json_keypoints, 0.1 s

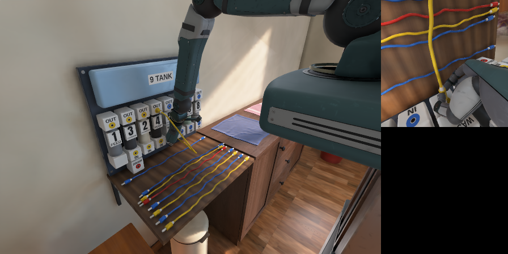R 625 -3 103, 60 -52 -61, -6 73 -68, 2, tips 19 34 108, 18 59 109, 6 45 63. Camera 13 476 550, 64 -62 -45, -70 -71 -2
{"arm": {"points": [553.4, 59.5, 176.6, 625.8, -10.8, 110.7, 624.4, 5.6, 95.5], "thumb": [19.0, 34.5, 107.6], "index": [18.1, 59.0, 108.7], "middle": [6.5, 44.7, 63.2]}}

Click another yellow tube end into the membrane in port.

{"arm": {"points": [555.9, 59.4, 176.9, 628.8, -10.2, 111.0, 627.6, 4.6, 97.2], "thumb": [22.1, 63.5, 84.5], "index": [24.7, 31.7, 86.1], "middle": [6.5, 44.7, 63.1]}}
